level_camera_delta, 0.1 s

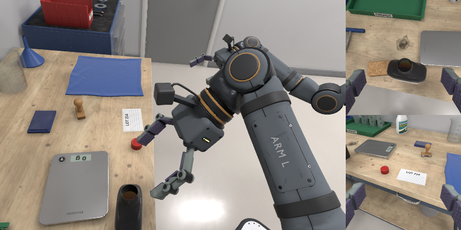R 151 431 709, -84 34 -42, -45 0 89, 106. L 1 341 231, -60 76 -24, -29 7 96, 106. Camera 1537, 9 67 73, 99 -14 0

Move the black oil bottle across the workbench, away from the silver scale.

R500500500 L502511500507490502500
